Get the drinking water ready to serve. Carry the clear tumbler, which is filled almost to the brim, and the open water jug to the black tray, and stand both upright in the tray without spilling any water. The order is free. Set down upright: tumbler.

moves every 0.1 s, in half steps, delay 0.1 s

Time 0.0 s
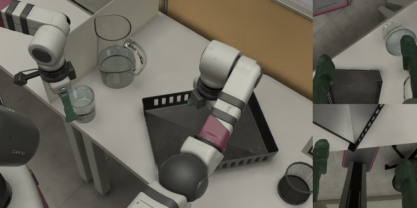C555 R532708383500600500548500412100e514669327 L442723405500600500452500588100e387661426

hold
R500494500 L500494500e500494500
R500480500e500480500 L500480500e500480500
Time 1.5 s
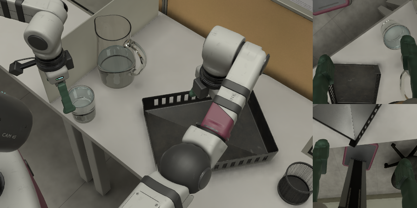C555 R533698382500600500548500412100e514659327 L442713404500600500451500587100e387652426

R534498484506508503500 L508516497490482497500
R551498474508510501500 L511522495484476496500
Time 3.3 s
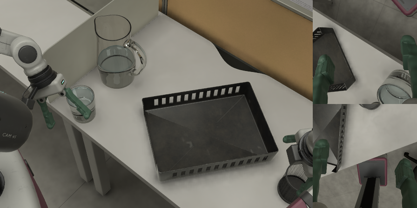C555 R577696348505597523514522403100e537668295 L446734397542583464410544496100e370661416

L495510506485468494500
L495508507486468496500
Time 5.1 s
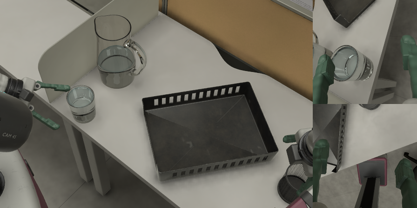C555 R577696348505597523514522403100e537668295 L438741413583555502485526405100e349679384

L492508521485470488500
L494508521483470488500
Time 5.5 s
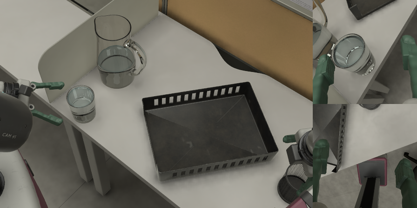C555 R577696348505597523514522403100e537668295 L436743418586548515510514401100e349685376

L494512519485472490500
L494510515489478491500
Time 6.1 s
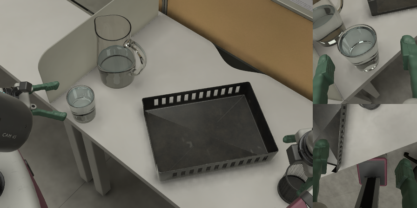C555 R577696348505597523514522403100e537668295 L435746423585544529532500405100e351692369

hold
L502504502
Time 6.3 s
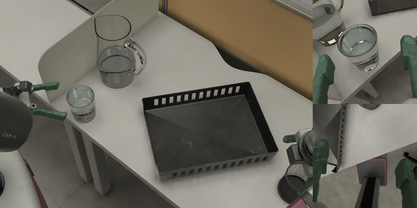C555 R577696348505597523514522403100e537668295 L435746423585544528532500405100e351692369

L507510507
L517524514
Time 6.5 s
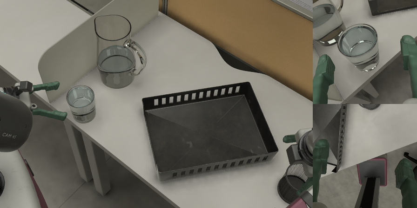C555 R577696348505597523514522403100e537668295 L435746423585544528532500405100e351692370

L526534519
L532538524
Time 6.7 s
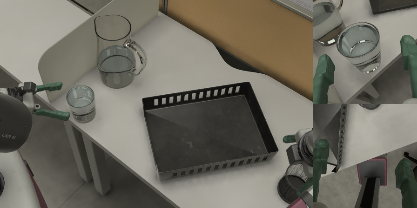C555 R577696347505597523514522403100e537668295 L437750425585544528532500405100e353696370

L534538524
L534534520
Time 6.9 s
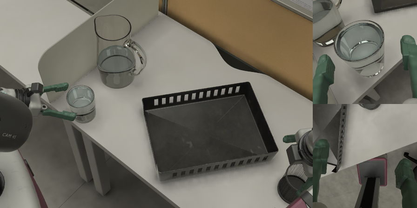C555 R577696348505597523514522403100e537668295 L441754428585544528532500405100e357701372

L532526516
L525518511
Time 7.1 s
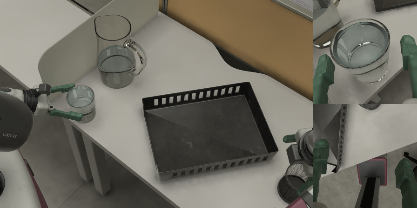C555 R577696348505597523514522403100e537668295 L445758430585544528532500405100e361706373

L517510506
L508506503
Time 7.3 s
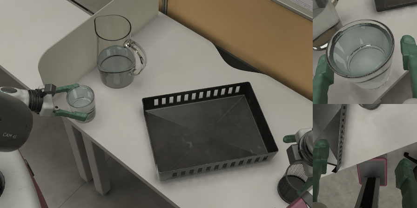C555 R577696348505597523514522403100e537668295 L447759431585544528532500405100e364709374

L504502502
hold
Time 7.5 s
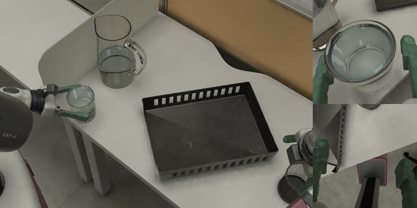C555 R577696348505597523514522403100e537668295 L448760431585544528532500405100e366710375

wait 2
L498500500500500500460
L500500500500500500460
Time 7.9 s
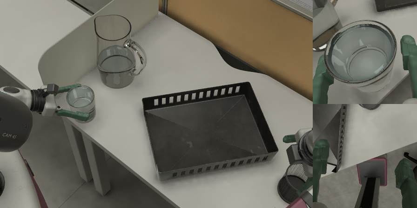C555 R577696348505597523514522403100e537668295 L448760432585544528532500405100e366710375

L500500500500500500460
hold
hold
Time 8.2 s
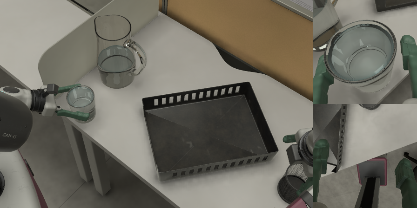C555 R577696348505597523514522403100e537668295 L448760432585544528532500405099e366710375

L500500500500500500460
L500500498500500500460
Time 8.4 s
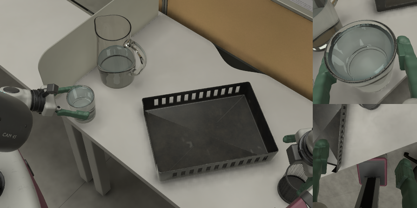C555 R577696348505597523514522403100e537668295 L448760432585544528532500405084e366710375

L500500500500500500490
L500500500500500500490
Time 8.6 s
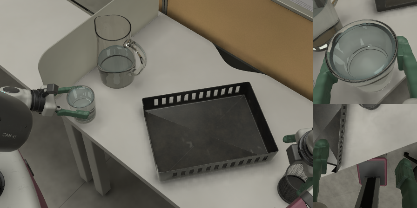C555 R577696348505597523514522403100e537668295 L448760432585544528532500405084e366710375

L500500500500500500490
hold
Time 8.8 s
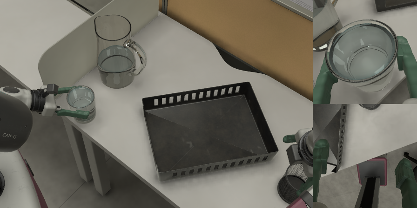C555 R577696348505597523514522403100e537668295 L448760432585544528532500405084e366710375

hold
hold
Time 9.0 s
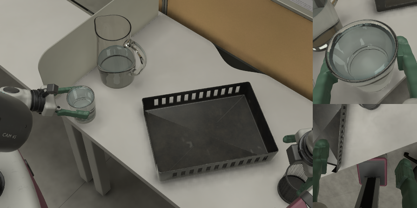C555 R577696348505597523514522403100e537668295 L448760432585544528532500405084e366710375

hold
hold
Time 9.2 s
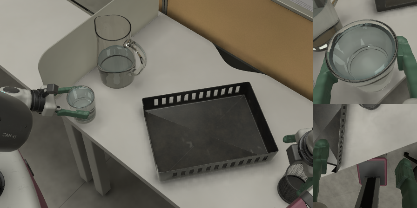C555 R577696348505597523514522403100e537668295 L448760432585544528532500405084e366710375

hold
L500498500
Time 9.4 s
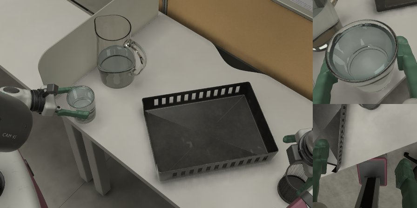C555 R577696348505597523514522403100e537668295 L448760432585544528532500405084e366710375

L500494500
L500488500
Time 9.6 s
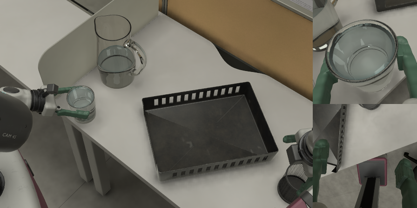C555 R577696348505597523514522403100e537668295 L448760432585544528532500405084e366710375

L500478498
L500468496
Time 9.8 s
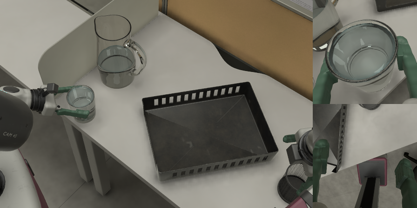C555 R577696348505597523514522403100e537668295 L448759432585544528532500405084e364708376

L500454498
L500446498
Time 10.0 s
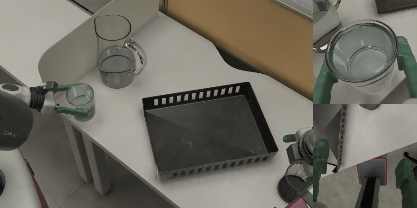C555 R577696348505597523514522403100e537668295 L448756432585544528532500405084e363707376

L500450498
L500462498
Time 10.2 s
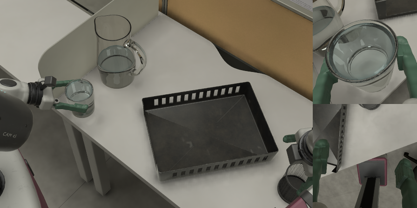C555 R577696348505597523514522403100e537668295 L448750432585545528532500405084e360703378

L500476498
L500486498
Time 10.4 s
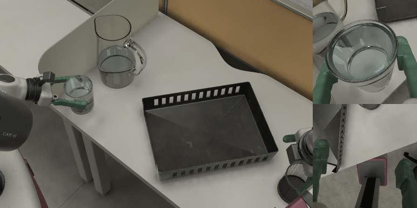C555 R577696348505597523514522403100e537668295 L448746432585545528532500405084e359700380

hold
hold
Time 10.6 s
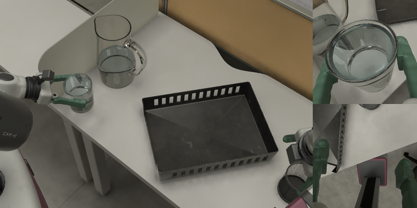C555 R577696348505597523514522403100e537668295 L448745432585544528532500405084e358699380

hold
hold
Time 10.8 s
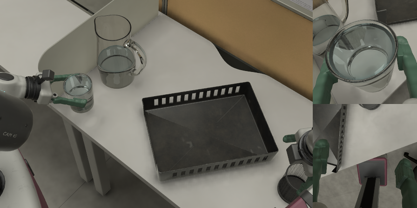C555 R577696348505597523514522403100e537668295 L448745432585544528532500405084e358699380

hold
L500496496
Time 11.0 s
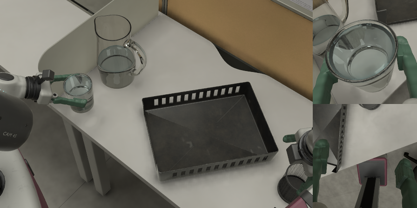C555 R577696348505597523514522403100e537668295 L448745432585544528532500405084e358699380

hold
hold
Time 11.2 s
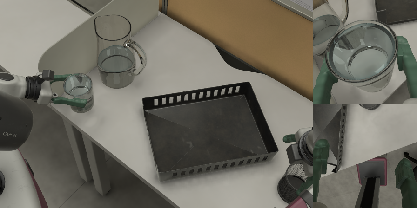C555 R577696348505597523514522403100e537668295 L448745432585544528532500405084e358699380

hold
hold
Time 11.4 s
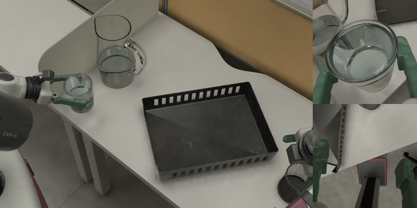C555 R577696348505597523514522403100e537668295 L448745432585544528532500405084e358699380

hold
hold
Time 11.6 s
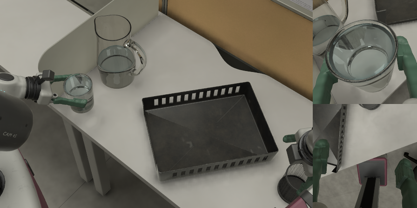C555 R577696348505597523514522403100e537668295 L448745432585544528532500405084e358699380

hold
hold
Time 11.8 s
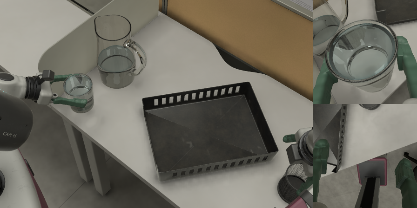C555 R577696348505597523514522403100e537668295 L448745432585544528532500405084e358699380

hold
hold
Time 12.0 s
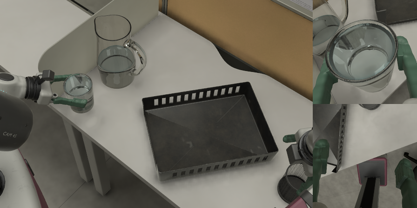C555 R577696348505597523514522403100e537668295 L448745432585544528532500405084e358699380

hold
L502496496
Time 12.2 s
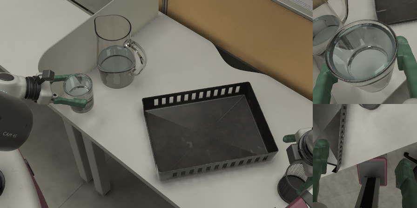C555 R577696348505597523514522403100e537668295 L448745432585544528532500405084e358699380

L507496495502502500500
L511494491502504500500
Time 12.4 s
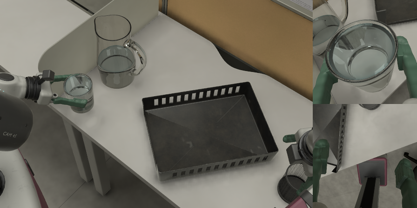C555 R577696348505597523514522403100e537668295 L448745431585544528532500405084e358699380

L515494490500506500500
L521492488500508500500
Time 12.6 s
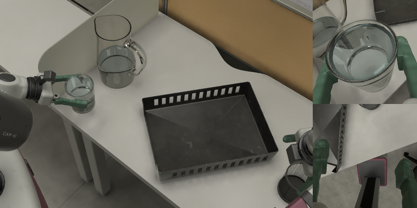C555 R577696348505597523514522403100e537668295 L449745431585544527530500405084e358699380

L528490485500510500500
L536488482500512498500
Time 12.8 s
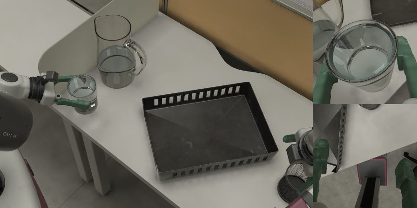C555 R577696348505597523514522403100e537668295 L453744429586544524527500404084e360700383

L542488481500512498500
L546486481500514500500
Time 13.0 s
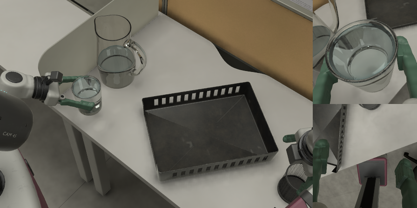C555 R577696348505597523514522403100e537668295 L456743428587544521523500403084e361701383

L551484480500514500500
L556484482500514500500
